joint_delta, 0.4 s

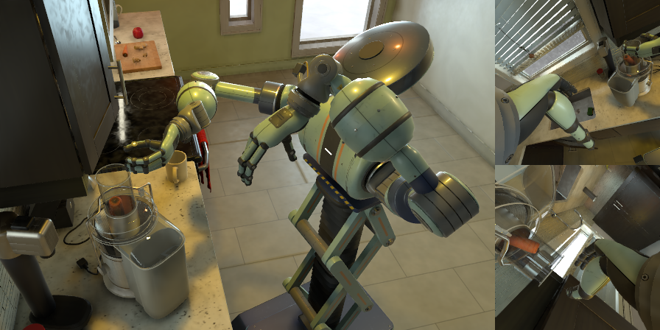R joints 92 48 -74 117 -151 49 149, 652 -129 1322, 98 -20 1, 20 97 -14, 49, tips 15 15 124, 21 79 126, 4 79 125, -13 80 122. L joints 143 42 -86 99 104 -102 58, 432 179 1447, 0 0 -100, -100 0 0, 96, tips 15 12 123, 21 -106 124, 4 -106 125, -13 -107 122. Torso joints 463. Camera 793 770 2025, -36 -68 -64, -89 46 1

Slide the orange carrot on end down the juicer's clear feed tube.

R513510520578512573522513t500494500i500506500m500506500r500506500 L501498500496500499498500 T499
